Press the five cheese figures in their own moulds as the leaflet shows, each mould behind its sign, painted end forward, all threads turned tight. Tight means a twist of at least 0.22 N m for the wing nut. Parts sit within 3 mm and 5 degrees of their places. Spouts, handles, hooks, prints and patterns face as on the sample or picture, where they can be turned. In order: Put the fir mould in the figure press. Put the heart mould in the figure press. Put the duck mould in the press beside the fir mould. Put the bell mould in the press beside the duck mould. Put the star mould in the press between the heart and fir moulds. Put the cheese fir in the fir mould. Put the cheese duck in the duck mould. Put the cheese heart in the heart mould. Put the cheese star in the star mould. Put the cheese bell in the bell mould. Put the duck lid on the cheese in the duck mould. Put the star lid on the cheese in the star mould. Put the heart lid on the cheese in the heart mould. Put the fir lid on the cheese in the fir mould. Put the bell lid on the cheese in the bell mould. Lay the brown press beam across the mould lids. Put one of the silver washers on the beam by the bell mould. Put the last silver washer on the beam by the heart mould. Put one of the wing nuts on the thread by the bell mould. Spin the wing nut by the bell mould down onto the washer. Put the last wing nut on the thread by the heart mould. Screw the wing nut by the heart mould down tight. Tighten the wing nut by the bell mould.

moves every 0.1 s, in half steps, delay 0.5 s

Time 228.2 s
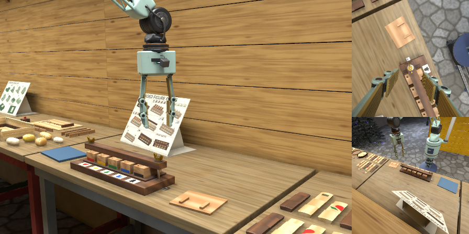C510 R485551549501600500404500471072e399407496

hold
hold
hold
hold
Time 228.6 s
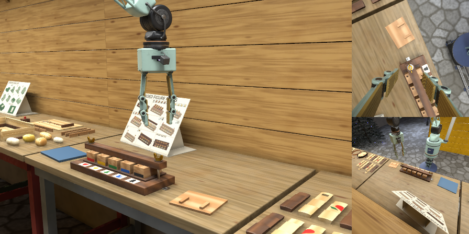C510 R485550549500600500404500471072e399406495

hold
hold
hold
hold
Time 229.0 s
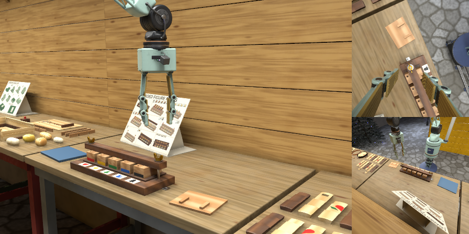C510 R485550549500600500404500471072e399406495

hold
hold
hold
hold
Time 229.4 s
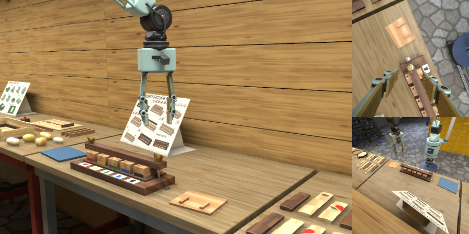C510 R485550549500600500404500471072e399406495

done
